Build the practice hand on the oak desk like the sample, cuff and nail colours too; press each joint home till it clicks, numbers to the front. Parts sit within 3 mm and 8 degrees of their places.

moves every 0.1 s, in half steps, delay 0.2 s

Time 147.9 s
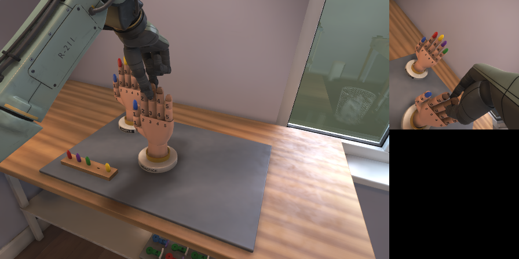C531 R477556383518598500521496598006t519539649i521573650m508554576r487552567e424549295

R500472500t501500500
R498456501t500496499i499505499m500500501
R494452501t500494499i499506499m500501504r500498505
R475474502t500496500i499505500m500498508r500498506
R450502505m500496507r500499506
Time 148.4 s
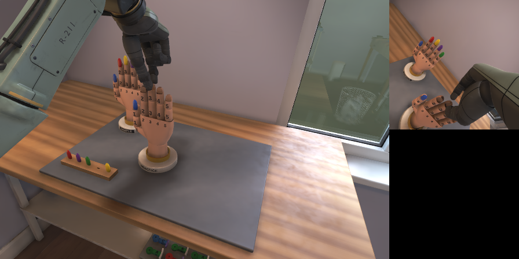C531 R476548383518598501521496598010t520536648i521576650m508554577r487552567e425548298

R420528507m500499507r500499507
R398546506m500500506r500499506
R388558503500502500500m500502504r500499505
R386566500501506497500m500500503
R393572495499514494500
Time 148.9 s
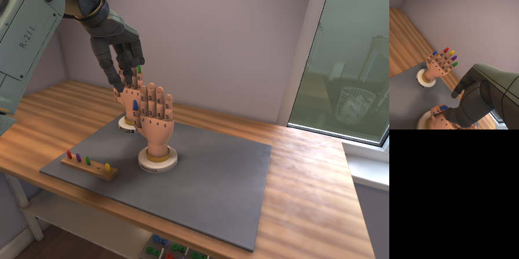C531 R456554385518598500522496598014t520533648i520580650m508552588r487549578e416551296

R399576490500520489500
R408584484500524485500
R413590477498528486500
R431590473499524487500
R452586471500518489500
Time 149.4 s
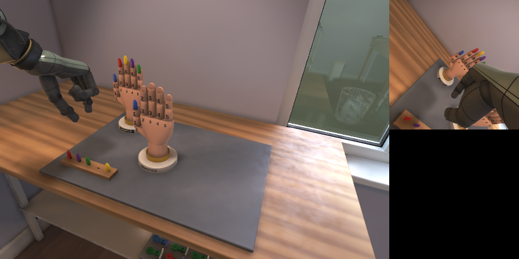C531 R428575382527596496538493592014t520533648i520580650m508552589r487549579e398559280

R474568476499512494500
R491544489499506498500
R498524496
hold
hold
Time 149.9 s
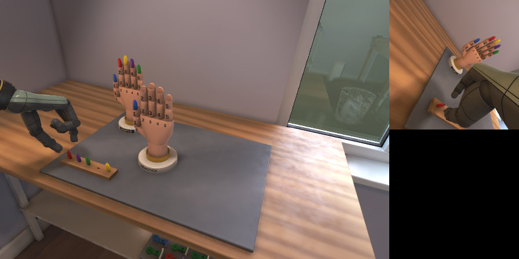C531 R419594376533594491550491586014t520533648i520580650m508552589r487549579e394561269

hold
hold
R498512501499502498500t500502500i501496500
R498522501498504496500t500504500i501494500
R500522500t500504500i501494500
R500518500t500504500i500496500
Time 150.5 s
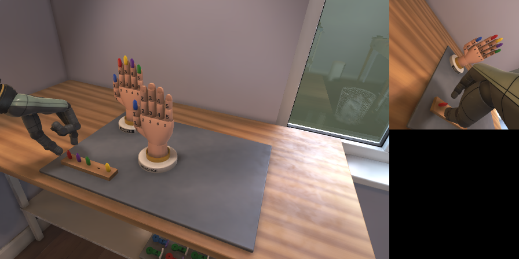C531 R419596376534594490550491586012t520534648i521578650m508552589r487549579e394561269

R499512498t500501500i500497499
Rt500507498i501491497m500500498r500500499
Rt500501500i500499500m500501500r500499501
Rt500504499i501496499r500499500
Rt499497501i499504501m500500501r500500501
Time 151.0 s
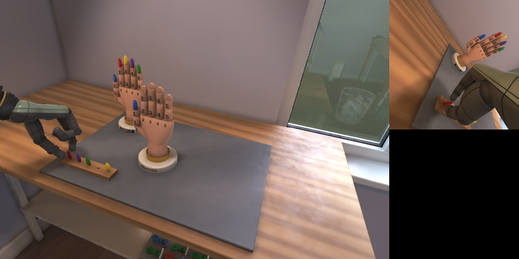C531 R419599376534593490551491586001t520541648i522569649m508552588r487549579e394561269

Rt500501501i500499501
Rt500502501i500499501
Rt500504500
Rt500505500i501495500
Rt500505500
Rt500504500i501495500
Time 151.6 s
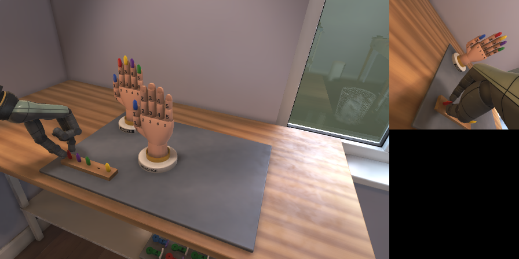C531 R419599376534593490551491586000t520542649i522568650m508552589r487549580e394561269

Rt500505500i500496500
Rt500502499i500496499m500500499r500500499
Rm500500497r500500497
Rr500500496
R500500500t500503499i500498499m500500497
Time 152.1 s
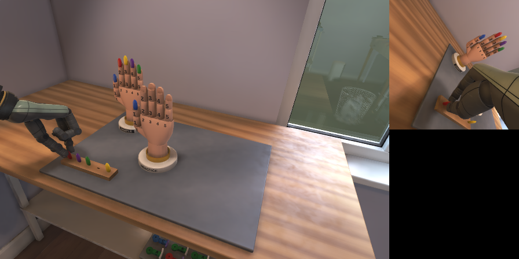C531 R419599376534593490551491586000t519546649i522565651m508552589r487549580e394561269

hold
R500496500
R500494500
R500492500
R500490500
